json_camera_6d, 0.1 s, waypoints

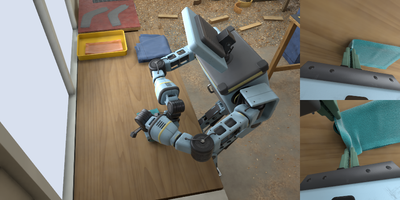R 97 176 1368, -17 68 72, -31 -73 61, 5. L 9 207 1337, 18 57 80, -32 -74 59, 4. Base. Camera 1198, 0 -66 -75
{"right": {"position": [0.097, 0.176, 1.368], "rotation": [-0.936, 0.122, -0.331, -0.311, -0.726, 0.613], "gripper": 0.005}, "left": {"position": [0.009, 0.207, 1.337], "rotation": [-0.928, 0.370, -0.047, -0.324, -0.737, 0.593], "gripper": 0.004}, "base": [0.000, 0.000, 0.000]}

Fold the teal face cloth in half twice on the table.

{"right": {"position": [0.087, 0.147, 1.366], "rotation": [-0.938, 0.120, -0.325, -0.313, -0.698, 0.644], "gripper": 0.004}, "left": {"position": [-0.001, 0.171, 1.342], "rotation": [-0.921, 0.385, -0.061, -0.323, -0.667, 0.672], "gripper": 0.003}, "base": [0.000, 0.001, 0.000]}
